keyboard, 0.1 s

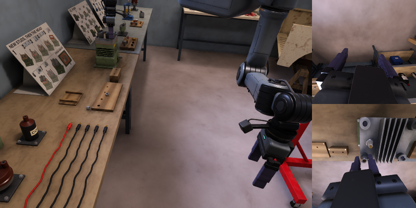R -250 456 1398, 0 100 0, -15 0 99, 26. L 325 480 408, -11 99 -6, -26 -9 -96, 94. Base. Camera 673, 5 57 82, 100 -8 0

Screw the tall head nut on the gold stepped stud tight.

R> q12
